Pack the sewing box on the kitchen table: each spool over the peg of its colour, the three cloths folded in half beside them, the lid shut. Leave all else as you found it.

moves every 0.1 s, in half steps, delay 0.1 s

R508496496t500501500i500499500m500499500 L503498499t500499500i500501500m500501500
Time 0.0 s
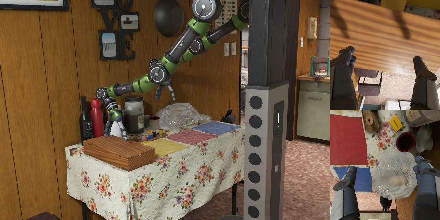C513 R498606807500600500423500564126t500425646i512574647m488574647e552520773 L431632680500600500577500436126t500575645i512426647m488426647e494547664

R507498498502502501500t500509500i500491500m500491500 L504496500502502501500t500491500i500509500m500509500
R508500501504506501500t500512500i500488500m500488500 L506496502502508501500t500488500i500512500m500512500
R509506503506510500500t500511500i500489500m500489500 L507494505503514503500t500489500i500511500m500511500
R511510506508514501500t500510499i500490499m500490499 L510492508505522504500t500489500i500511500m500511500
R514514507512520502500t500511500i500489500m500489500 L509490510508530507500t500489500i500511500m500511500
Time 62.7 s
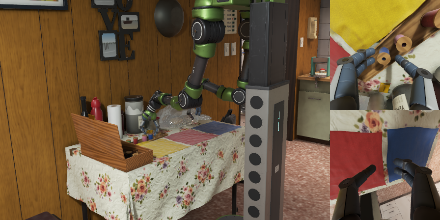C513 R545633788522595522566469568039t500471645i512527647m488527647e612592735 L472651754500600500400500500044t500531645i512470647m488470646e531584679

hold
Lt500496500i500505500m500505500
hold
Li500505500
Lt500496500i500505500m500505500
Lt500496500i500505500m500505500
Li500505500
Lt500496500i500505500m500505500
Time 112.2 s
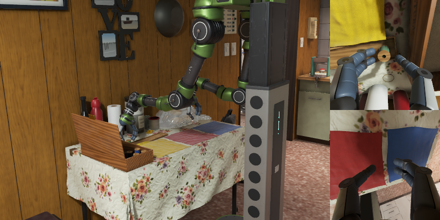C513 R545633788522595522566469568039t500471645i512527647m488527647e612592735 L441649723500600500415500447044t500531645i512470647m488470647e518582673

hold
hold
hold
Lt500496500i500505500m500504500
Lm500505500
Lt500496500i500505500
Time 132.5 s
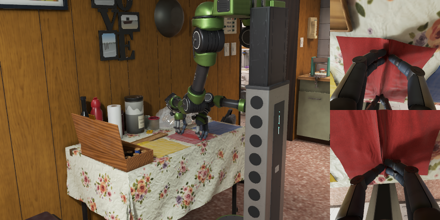C513 R552658746500600500573500569000t500490646i512506647m488507647e641600717 L521658779500600500572500570005t500517645i512496647m488494647e536592686

R503504499i500499499m500494500 L503506499t500496498i500504498m500504498
Rt500501500m500494500 Lt500488495i500509495m500509495
Rt500506498i500495498m500496498 Lt500480491i500514492m500514492
Rt500514494i500488495m500490495 Lt500479490i500515492m500515492
Rt500521488i500481491m500484491 Lm500514493
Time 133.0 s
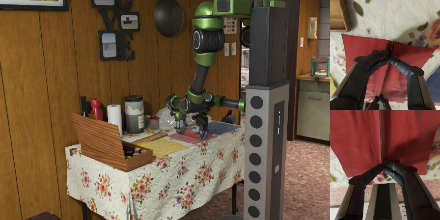C513 R552658746500600500573500569000t500489646i512504647m488505647e641600717 L521659779500600500572500570000t500512643i512500645m488499645e536592686

Rt500523487i500481490m500483490
Rt500522488m500483491 L500504496
R501504496m500485492
hold
R501506496
L499506497
hold
R501504496
hold
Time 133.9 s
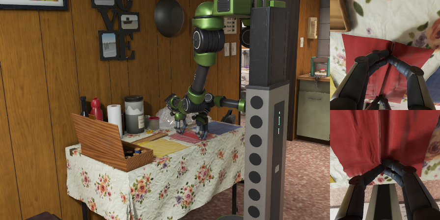C513 R552658746500600500573500569000t500491644i512503646m488503646e641600717 L521659779500600500572500570000t500512643i512500645m488499645e536591686

hold
R501506496 L500504496
hold
hold
R501504496
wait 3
L500506496
hold
R501506496
hold
L499504497
R501504496
hold
L500506496
hold
R501506496
hold
hold
R501502496 L500502496
R501496496 L500496496
R501488496 L499488497
R501480496 L501480498
R501470496 L501468498t500482492
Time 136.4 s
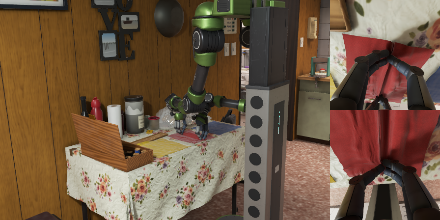C513 R552658746500600500573500569000t500491644i512503646m488503646e641600717 L521658779500600500572500570000t500512643i512501645m488499645e536592686

R503464497 L501462498
R503456499 L501454498
R501450498 L501450498
R501446498 L500446500
R501446498 L501446498
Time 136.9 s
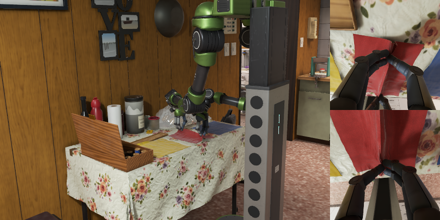C513 R552650746500600500573500569000t500491644i512503646m488503646e641600717 L521650779500600500572500569000t500512644i512500645m488499645e536592685

R501446498 L501444498
R501446498 L501444498
R501444498 L501444498
R501444498 L501444498500502500500
R501444498 L500444500
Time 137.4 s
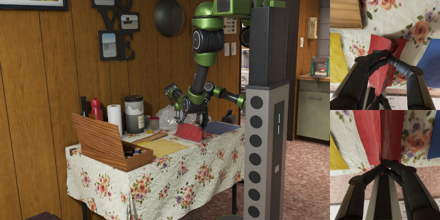C513 R552640746500600500573500569000t500491644i512503646m488503646e640600718 L521640779500600500572500569000t500512644i512500645m488499645e536592685

R501446498 L500444500
R501450498 L501448498
R501456498 L501456498
R501466498 L501464498
R499474497 L501474498
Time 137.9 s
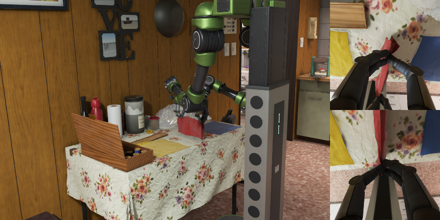C513 R552629746500600500573500569000t500491644i512503646m488503646e637601719 L521629779500600500573500569000t500512644i512500645m488499645e535591687

R501484498 L501482498
hold
hold
hold
hold
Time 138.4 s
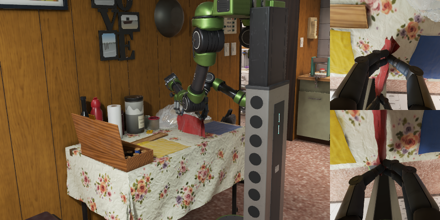C513 R552627746500600500573500569000t500491644i512503646m488503646e636601720 L521627779500600500573500569000t500512644i512500645m488499645e535591687

hold
hold
hold
hold
hold
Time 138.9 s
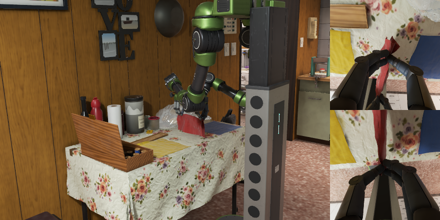C513 R552627746500600500573500569000t500491644i512503646m488503646e636601720 L521627779500600500573500569000t500512644i512500645m488499645e535591687

hold
hold
hold
hold
B500501500
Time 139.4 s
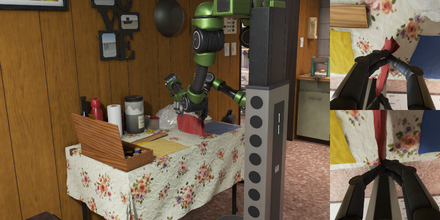C513 R552627746500600500573500569000t500491644i512503646m488503646e636601720 L521627779500600500573500569000t500512644i512500645m488499645e535591687

B500508500
B501519500
R498498493 B501531500
L493498491 B501542500
B502552500
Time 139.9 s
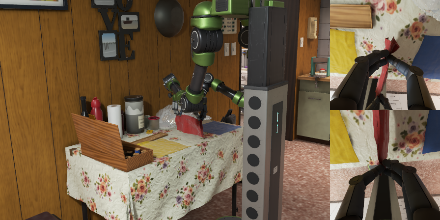C513 R546627740500600500573500569000t500491644i512503646m488503646e628601711 L515627773500600499573501569000t500512644i512500645m488499645e527591678

B502559500
B502563500
B502566500
B502566500
B502564500
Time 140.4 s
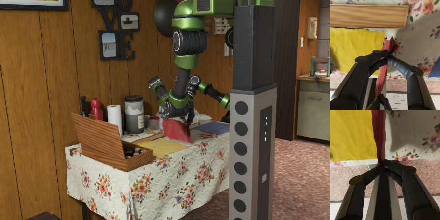C513 R524627715500600500573500569000t500491644i512503646m488503646e605601686 L493627748500600500573500569000t500512644i512500645m488499645e504591653

B502560500
B502554500
B501546500
B501536500
B501524500
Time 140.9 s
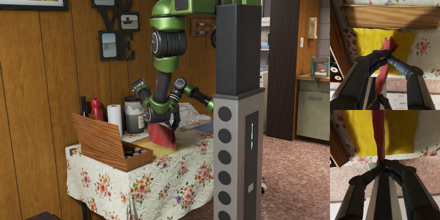C513 R505627694500600500573500569000t500491644i512503646m488503646e590601668 L474627727500600500573500569000t500512644i512500645m488499645e489591636

B501512500
R505500504
hold
hold
R501498496500498500500
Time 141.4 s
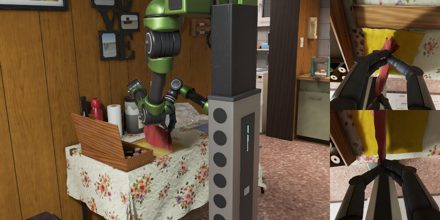C513 R502627690500600500573500569000t500491644i512503646m488503646e585601663 L470627723500600500573500569000t500512644i512500645m488499645e484591631

hold
hold
hold
hold
hold
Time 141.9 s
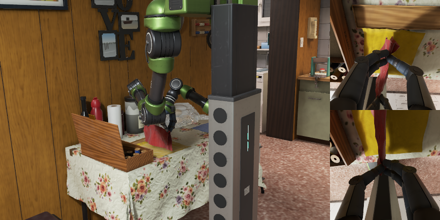C513 R501627689500600500572500569000t500491644i512503646m488503646e585601663 L470627722500600500573500569000t500512644i512500645m488499645e484591631

hold
hold
hold
hold
hold
